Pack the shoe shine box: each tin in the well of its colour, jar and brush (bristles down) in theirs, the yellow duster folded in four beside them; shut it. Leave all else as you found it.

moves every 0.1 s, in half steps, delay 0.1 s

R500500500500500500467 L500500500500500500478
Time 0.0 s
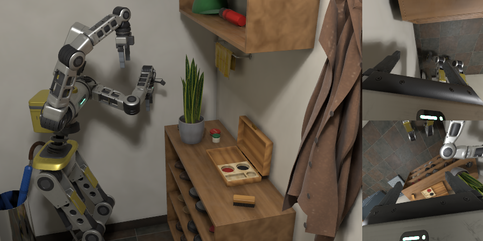C525 R435628683500600500506500600110e387608641 L449723788500600500494500400110e433694723

R501504496500504500500 L509488508504504501500
R502512489501510502500 L523470518510510499500
R504518482501516504500e507502472 L539448529518516498500
R507526477501522504500e512506462 L553428539525522498500
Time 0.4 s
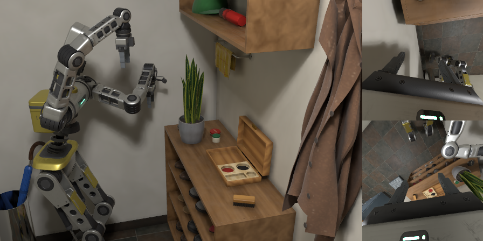C525 R435629682499600501511499599077e387608640 L452719791501600505489505401088e434692724

R507530472501526504500e510508456 L560418547529526499500
R505530471501528504500e507508459 L563416548531528498500
R507530470501528504500e506508462 L562412546533526497500
R508532468502530506500e507510459 L560408545535524497500
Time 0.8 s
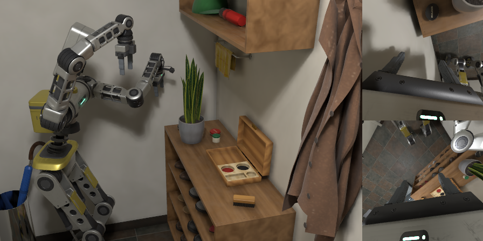C525 R436635677497600502528499596077e389609631 L464704800504597523473523407088e437686729

R509540463502534506500e507510451 L546402537544520492500
R510546456504540505500e508516442 L530396526552514486500
R512548454504544505500e505520439 L510394511559506482500
R512550454506544504500e507526439 L494398500562500479500e487554481
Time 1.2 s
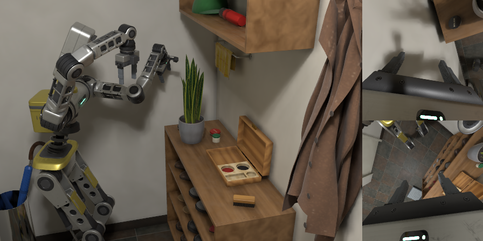C525 R438645667493600506555499583077e390612621 L474679808516581556463557427088e438682731

R512550456506544504500e503526440 L483404493562494477500e490582508
R513548458506544504500e498526446 L479408488562492477500e490588533
R513546458506542504500e501530447 L480412484562494477500e488582544
R512546456506542504500e500534445 L482418477562496479500e485574537
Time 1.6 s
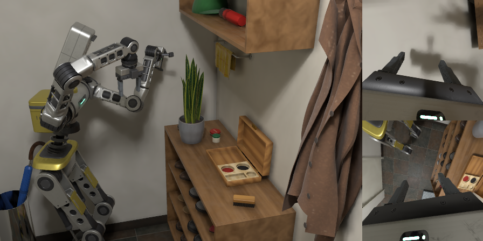C525 R441656658493599512579498561077e391617608 L471658806524544587478589461088e435696731

R512546456506542504500e500538445 L483426470562496479500e479568524
R511546458506542504500e497538448 L485434461563498481500e472570522
R512544460507540502500e496540451 L491450448562502483500e463576529
R512544460507538502500e491536455 L495468436563504485500
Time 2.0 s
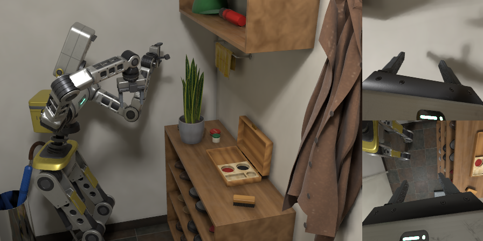C525 R443666648494598519594499533077e391625596 L467643798525496597493600506088e431711738

R512542462507538502500e488534460 L501490422563506487500
R513540464504536501500e491538461 L510510410563508491500
R512536466504532499500e490536465 L515528402558510497500
R511532469504530499500 L518542399554512498500
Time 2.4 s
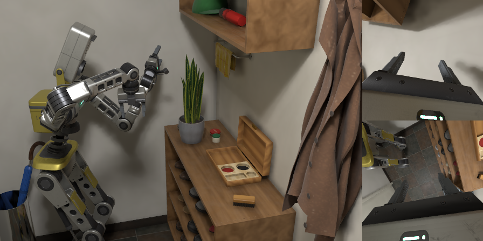C525 R446675640500597524600499506077e389633587 L468642780529451582502586551088e419729747

R509530471504528499500 L518548399552512499500
R509530471506526498500e488534472 L520550398552512499500
R511532471506526498500e488538472 L520550396552510499500
R511532469504528499500 L520550396553510501500
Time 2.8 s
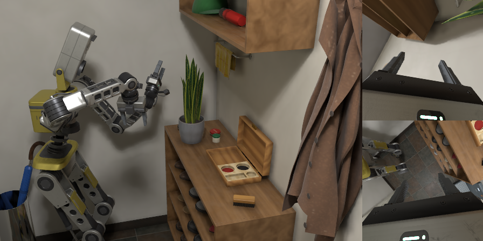C525 R448681634506596527599498484077e386640581 L472652757535423554509560580088e407738759

R509530471504528499500 L520552396553512501500
R509528471504528499500 L520552396552512499500
R511530471504526499500e488534479 L519554394552512499500
R511532471506526498500 L518556392552512499500
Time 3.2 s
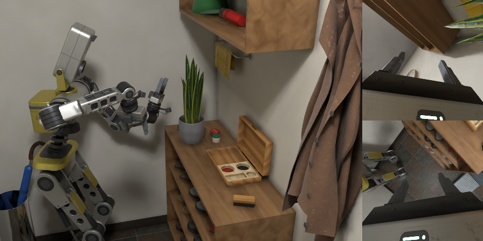C525 R450688627513595528593498464077e382646576 L476664734538409517516525596088e404738769

R511532471506528498500 L516558393553512501500
R509530470504528499500 L516558393553510501500
R509534470504532499500 L510560393556510502500
R511540469506536498500e482538483 L502564394560510503500
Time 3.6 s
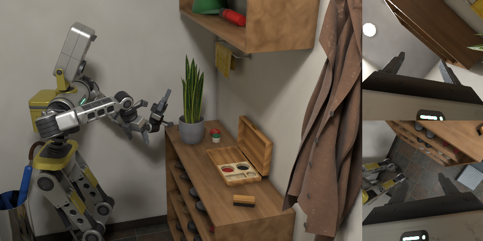C525 R453695621520594528584498445077e379653572 L480677711538410477524486596088e407734774

R511544471505540496500 L489566398563508504500
R512548473504542494500 L478568404565506505500
R511550475504546492500e478538486 L464566413566504507500
R511554475504548492500 L457566422566502507500
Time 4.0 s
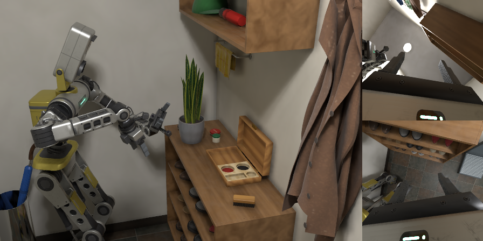C525 R455705615531592523563499422077e375660569 L476692689538432437531445578088e410730779

R509556476504550492500 L448566429566500509500
R507558478504552492500 L442564435566498509500
R507558478505554490500 L438564441566496509500
R507558477505554490500 L435566444566496509500
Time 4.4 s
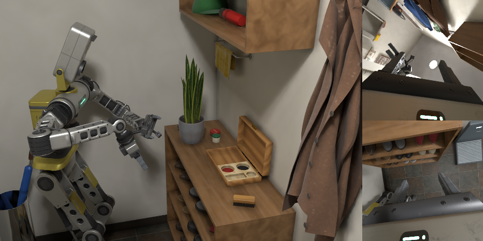C525 R457717610543589512529498404077e371667567 L465706674542472414534417544088e407729784

R506552479504548492500e504520499 L442560452560498509500
R505544484502540495500e508516499 L454550463549498509500
R505528490501528496500e506512498 L471534478532498506500
R502510495501512497500e505502502 L487514492513498502500
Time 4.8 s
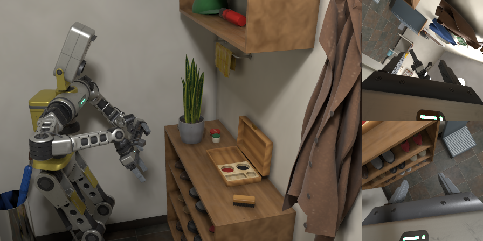C525 R458728606549587498497500400077e372671566 L453717665545510411539408509088e401737776

R500502500
hold
hold
B502500497
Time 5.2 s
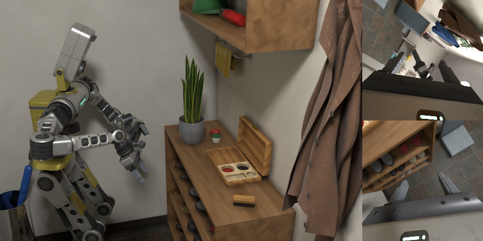C525 R458728605550586497494500400077e372671567 L452718665545513412539408506088e401738774

B507500490
B514500481
L502502499 B522499471
R499500498 L501502497 B529499461
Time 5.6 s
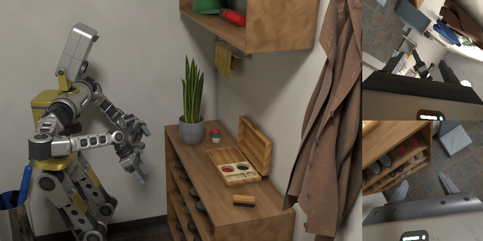C525 R459728601550586495490500401077e371671566 L455718660542513410539408505088e406738773

B535499452
B540498445
B545497438
R499502498 B549497432
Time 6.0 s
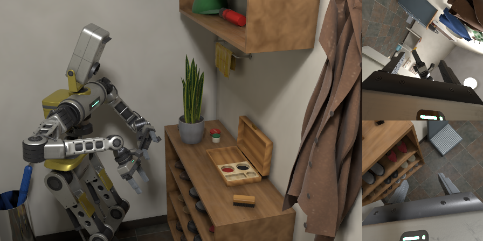C525 R459728586549586489477500403077e367671562 L463718646530513405539408500088e431738762

L499500498 B552497427
B555496423
B557495421
B558495420
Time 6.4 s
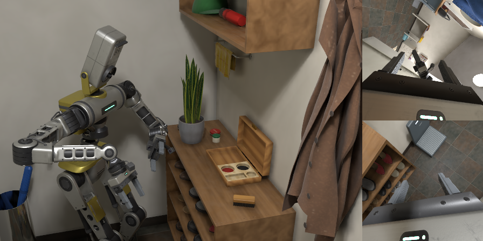C525 R453728558545586477454500411077e360671558 L472718615506513401538408490088e465739739

R499500498 B558496419
L500500500500502500500 B557496420
B556496423
B553496427
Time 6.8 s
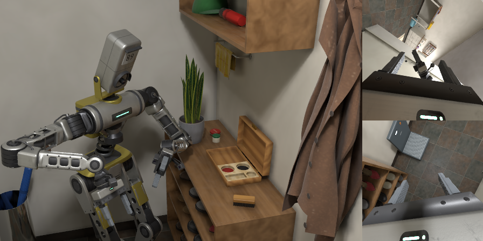C525 R442728533538587467434500425077e351671555 L474718583481513403535408481088e498738705

B549497432
B545497437
B540498444
B535499452
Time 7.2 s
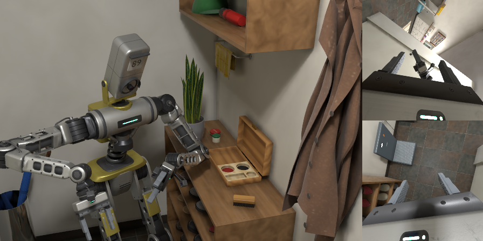C525 R428728514531587460420500439077e343671554 L469718557462513409530408474088e518738671

R501500502 B528499461
R503500501 B522499470
L501500502 B515500479
L501500502500498500500 B508500489
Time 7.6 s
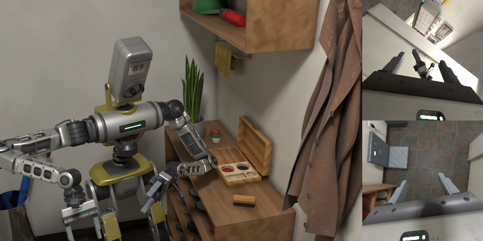C525 R419729505526587457414500449077e338671555 L464718543452513413527408471088e526738648

R503498501 L503498503 B502500498
L501498502 B500500506
B500500513
B500500521
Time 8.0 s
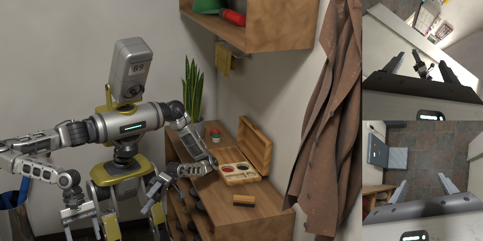C525 R420728504526587457414500449077e338671554 L465718542453513413527408471088e527738646

B500500528
B501500534
R502500499 B501500540
L502500499 B501500546
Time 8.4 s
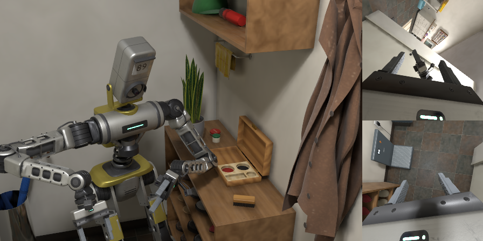C525 R432728503530587460419500441077e346671546 L474718545461513409530408474088e527738653

B500500552
R501500502 L501500502 B500500557
B501500562
B501500567
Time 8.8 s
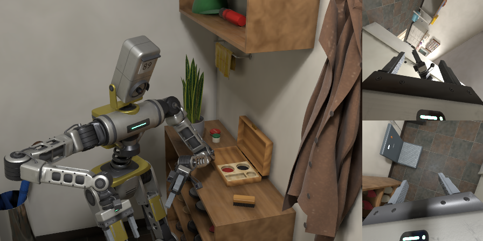C525 R456728505536587465430500429077e362671534 L490718553476513404534408479088e524738668

R502500499 L502500499 B501500571
B500500575
B501500578
B501500580
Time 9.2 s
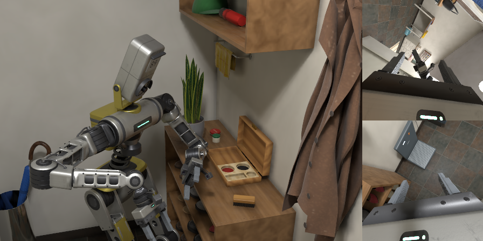C525 R486728513542587474447500415077e388671521 L509718568497513401537408487088e518738686

B501500582
B500500583
B501500584
B501500585
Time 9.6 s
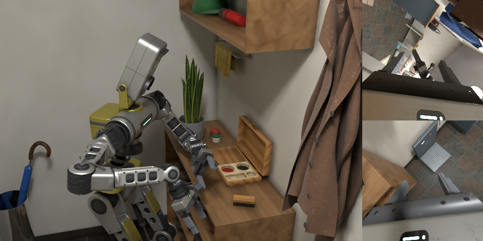C525 R517728530548587485469500405077e420671513 L526718588522513403539408496088e505738705

B501500584
B501501583
B501501582
B500500580
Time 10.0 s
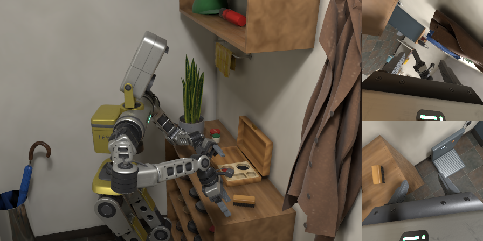C525 R544728554550587497494500400077e454671514 L537718613545513412539408506088e488738721

B500500577
B501500573
B501500569
B501500566
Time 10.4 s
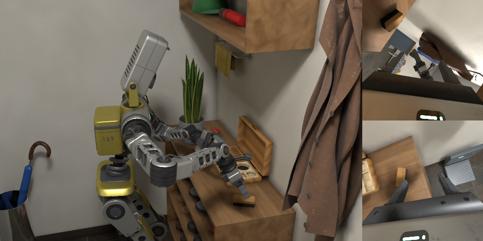C525 R561728582549587509517500402077e484671522 L542718638564513425537408515088e469738732

B500500561
B500500556
B500500550
R499500498 L499500498 B501500544
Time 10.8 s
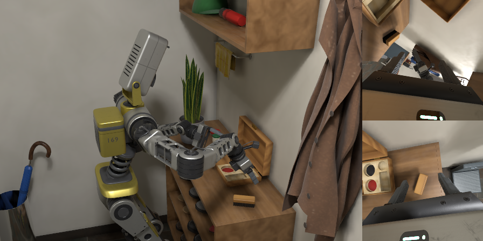C525 R571728605547587518535500406077e506671533 L541718657577513437533408522088e452738736

B501500538
B500500532
B500500525
B500500518
